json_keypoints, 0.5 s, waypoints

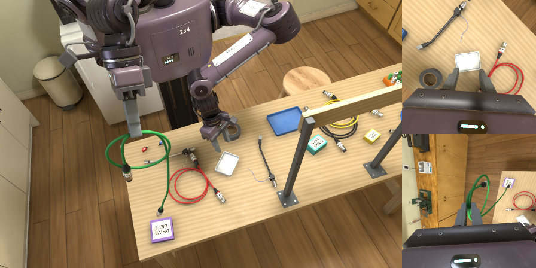R 601 -217 630, 51 -20 -83, -86 -8 -51, 9. L 409 33 141, 24 12 -96, 48 -87 1, 44. Base. Camera 982 -188 1091, -56 14 -82, 38 92 -10
{"right": {"points": [539.0, -193.6, 730.5, 613.3, -215.8, 637.8, 588.1, -218.3, 622.8]}, "left": {"points": [380.2, 18.9, 256.6, 425.0, 5.0, 141.6, 393.8, 61.4, 140.6]}, "base": [0.0, 0.0, 0.000]}

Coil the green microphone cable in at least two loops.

{"right": {"points": [538.5, -192.3, 731.1, 609.2, -215.0, 636.3, 592.1, -216.7, 626.1]}, "left": {"points": [388.4, 134.2, 289.2, 431.4, 123.8, 171.7, 379.4, 175.6, 171.0]}}
